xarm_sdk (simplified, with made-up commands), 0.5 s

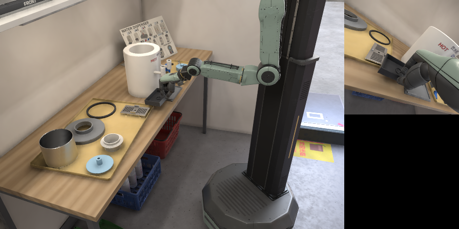R 369 -350 875, 10 -18 -98, 44 -87 21, 0, tips 19 49 148, 22 64 150, 8 54 76, -14 51 67. Base. Camera 1014 908 1683, -40 -73 -55, -87 50 -4
arm.set_servo_cartesian([369.5, -350.4, 875.1, 168.0, -0.5, 27.1])
arm.set_gripper_position(0)
arm.move_thumb(19.2, 48.6, 147.6)
arm.move_index(22.2, 64.0, 149.5)
arm.move_middle(8.1, 54.1, 75.6)
arm.move_ring(-13.6, 51.3, 67.0)
base.move(0.0, 0.0, 0.0)

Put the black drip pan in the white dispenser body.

arm.set_servo_cartesian([273.1, -418.2, 866.9, 167.7, -0.1, 25.6])
arm.set_gripper_position(2)
arm.move_thumb(22.5, 71.3, 137.9)
arm.move_index(27.1, 41.2, 138.7)
arm.move_middle(8.1, 54.1, 75.5)
arm.move_ring(-13.5, 51.3, 67.0)
